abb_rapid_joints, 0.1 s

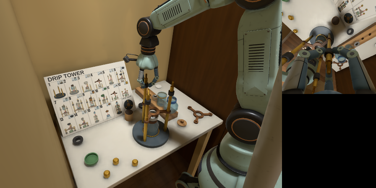R joints 3 1 111 1 58 84, 386 -16 260, 0 1 -100, 5 -100 -1, 20, tips 0 -18 146, 16 9 146, -15 9 146. Torso joints 217. Base. Camera 15 539 659, 48 -67 -56, -80 -60 4
MoveAbsJ [2.6,1.1,110.6,0.9,58.4,84.3], vmax, fine, tool0;
g_MoveTo 19.8;
Set_thumb [0.0,-18.0,146.0];
Set_index [15.7,8.7,146.1];
Set_middle [-15.5,8.6,146.3];
Set_torso [217.2];
Set_base [0.0,0.0,0.0];

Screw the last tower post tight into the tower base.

MoveAbsJ [2.6,0.9,110.7,0.9,58.3,112.6], vmax, fine, tool0;
g_MoveTo 5.4;
Set_thumb [0.0,-6.1,140.4];
Set_index [0.0,0.4,137.2];
Set_middle [0.8,-0.7,137.1];
